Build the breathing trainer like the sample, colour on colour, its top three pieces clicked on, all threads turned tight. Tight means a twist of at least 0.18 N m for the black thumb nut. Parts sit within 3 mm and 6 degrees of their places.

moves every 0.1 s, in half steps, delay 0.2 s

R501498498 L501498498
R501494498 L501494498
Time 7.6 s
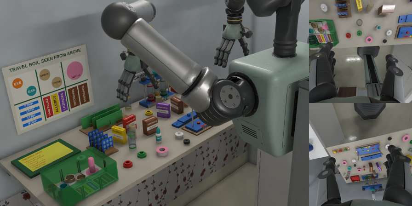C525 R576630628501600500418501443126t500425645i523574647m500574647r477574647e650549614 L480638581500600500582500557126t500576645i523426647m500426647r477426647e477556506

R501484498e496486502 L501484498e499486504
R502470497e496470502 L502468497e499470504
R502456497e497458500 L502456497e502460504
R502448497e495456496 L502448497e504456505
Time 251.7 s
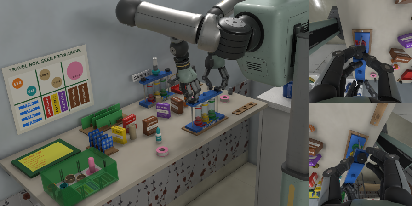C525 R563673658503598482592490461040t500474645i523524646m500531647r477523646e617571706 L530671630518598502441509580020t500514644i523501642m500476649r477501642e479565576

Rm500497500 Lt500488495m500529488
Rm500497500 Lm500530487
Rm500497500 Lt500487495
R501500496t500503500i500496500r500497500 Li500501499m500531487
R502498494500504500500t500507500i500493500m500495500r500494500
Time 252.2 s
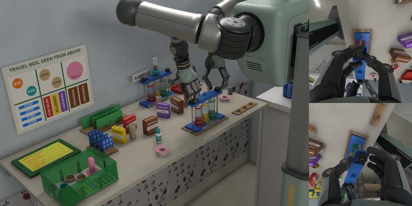C525 R563673658503598482592490462037t500473645i523525647m500528646r477524646e617571706 L530671630518598502441509580020t500514644i523500642m500476649r477500642e479565576

R502498494500506500500t500510500i500490500m500492500r500490500
Rt500512500i500489500m500490500r500489500 Li500499500
R500498497500504500500t500505500i500495500m500488500r500495500
R498498499t500499500i500495500m500501500r500495500
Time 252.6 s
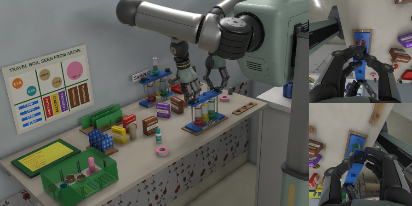C525 R563673657503598482591490459024t500481646i523514647m500523647r477514646e617571706 L530671630517598502441509580020t500514644i523501641m500476649r477500642e479565576

R497500500500506500500t500507497i500498499m500495498r500498499
R494500501502508501500t500521490i500491496m500488495r500492496 Lt500485494i500501500m500532486r500501500
R497500500502518501500t500531484i500486493m500481493r500487494
R499500502500536500500t500530483i500486494m500477492r500487494
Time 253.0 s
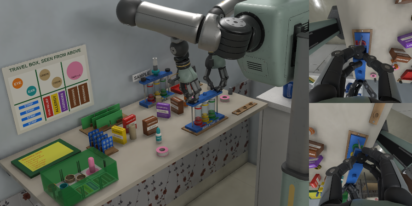C525 R562673658502598483588490454022t500485644i523508645m500525647r477509644e617571706 L530671630517598502441509580020t500514644i523501641m500476649r477500642e479565576

R503500502500548500500t500526485m500474491 Lt500486495i500500501m500528489
R506498502500552500500t500523487m500470490 Lt500487495i500499501m500527489
R506498499500552500500m500469490r500498500
R504498498500552500500m500469489 Lt500489496m500527490r500498501
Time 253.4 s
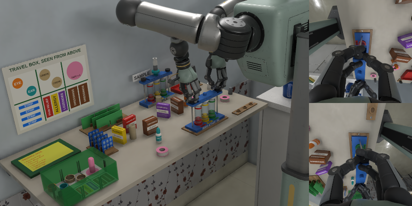C525 R562673659496598483566490426019t500491642i523497640m500528647r477498640e622574708 L530671630517598501441509580020t500514644i523501642m500476649r477501642e479565576

R504498498502544501500t500521489m500468489e515500506 Lt500490496m500526490
R504498498502530501500 Lt500491497i500498501
R500498497500488500500 L501500498500500500500
Li500499500
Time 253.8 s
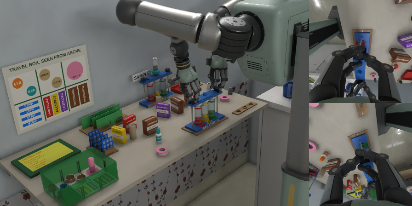C525 R562673659491598485545491411020t500491642i523497640m500528648r477498640e625575709 L530671630517598502441509580021t500514644i523501642m500476649r477499643e479564577

L500498497t500490496m500528489
Ri500499500m500466488r500499500
R502498497
R502498497500506500500t500518490i500500501m500467488
R505498496500514500500t500517492i500501501m500468489r500501501
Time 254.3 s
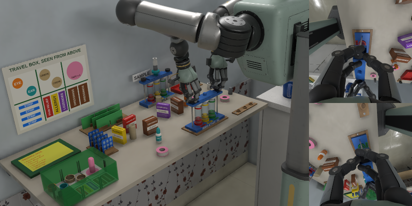C525 R562673659493598484554490416019t500491642i523496640m500528648r477497640e624575709 L530671630518598502441509580021t500514644i523500642m500476649r477499643e479564577

R507498498502520501500t500515492i500502501m500469489r500502501
R507498498502520501500t500514493i500502501m500471490r500503501
R504498498500516500500t500513493i500503501m500476492r500503501
Rt500513494i500503501m500473491
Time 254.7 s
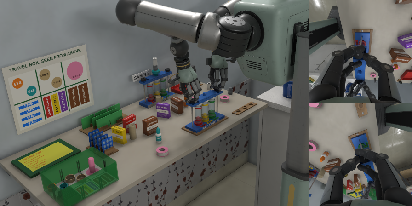C525 R562673659491598485545491411020t500490643i523497641m500528648r477498641e625575709 L530671630518598502441509580021t500514644i523500642m500476649r477499643e479564577

Rt500513494m500472490
R502500497500504500500t500514493i500500501m500471490 Li500498501m500529488
Ri500499500
hold
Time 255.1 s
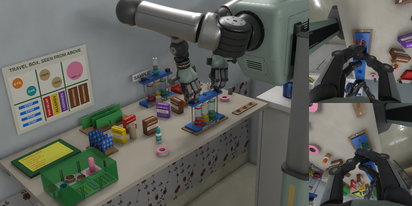C525 R563673659490598485541490409020t500489644i523500642m500527648r477500642e626576709 L530671630518598502441509580021t500514644i523500642m500476649r477499643e479564577

hold
R501498498t500508497m500484496 Lt500494498i500500501m500517495
R501496498t500501500m500498500 Lt500499500i500501500m500502500
Rt500499500i500501500m500501500 L500498497t500501500i500499500m500499500
Ri500502500r500501500 Lr500499500
Rt500499499m500500499r500502500 Lt500501500i500498500m500500499r500498500
Ri500502500m500500499r500502500 L501498498t500501500i500498500m500500499r500497500
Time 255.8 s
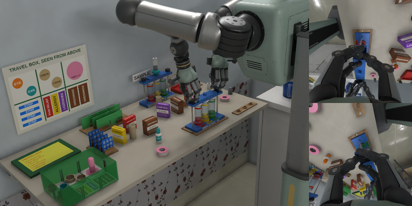C525 R563673659490598485541490409024t500487644i523499642m500529648r477500642e626575709 L530671630517598502441509580024t500516645i523500642m500474649r477499643e479564577

Rt500496500i500505501m500504500r500505501 Lt500505499i500495500m500497499r500495500
R501498498t500489500i500515503m500506499r500515503 Lt500510499i500485502m500496498r500485502
R501496498t500485501i500522504m500508499r500520504 L501496498t500512500i500479504m500494498r500480503
R501492498t500485501i500523504m500508499r500522504 L501492498i500480504m500496499r500481503
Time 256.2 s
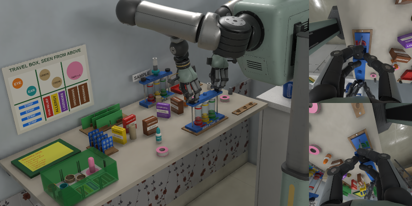C525 R563672659490598485540490409029t500485644i523503642m500531648r477504642e626575709 L530671630518598501441509580028t500518644i523496642m500472648r477495643e479564577

R501470498t500487501i500520502m500509499r500519502 L502482497t500505501m500499500
R502448504501500498500t500489500i500514501m500507500r500514501 L499466494i500493501m500502500
R502442538502504497500t500493500m500504500r500509500 L487446483500500503500m500503499
R500454574504508495500m500501500 L474440468499500504500m500504499
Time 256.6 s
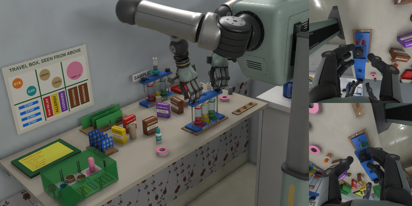C525 R563668659490598485540490409054t500469645i523528647m500541647r477528646e627572709 L530668630518598501441509580042t500528645i523476646m500468647r477475646e479562575

R498496595505510494500i500502500m500499500 L455472450500500507500r500499501
R497540602506510492500m500498500 L440514436499500509500i500499500
R496564604506510492500m500497500 L432538431499500509500
R495570598505510494500m500496500 L433544432500500510500e485520435
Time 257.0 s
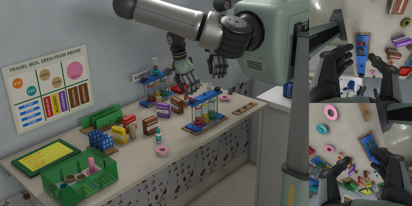C525 R563664676493599488534491406061t500465645i523534647m500543647r477534646e632571710 L522661622513599502441507580039t500528645i523474646m500472646r477474647e476558562

R497572596506510495500e483530500 L436546429499498512500e485532432
R499568593506510495500m500497500 L437542430499498512500e486546428
R499566583506508495500m500497500 L444538434499500509500e489552430
R501566570505506496500m500497500 L449536441499500509500e493552435
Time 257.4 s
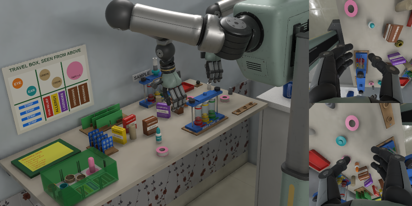C525 R562681701499600492526493404057t500464645i523534647m500539647r477534646e630577710 L505672605505600501440502580039t500529645i523473646m500472646r477473647e473566546

R501556543504504498500m500496500 L460526456500500507500e498532452
R502548521 L472520470499500504500
R501526506 L487510483
R503506500
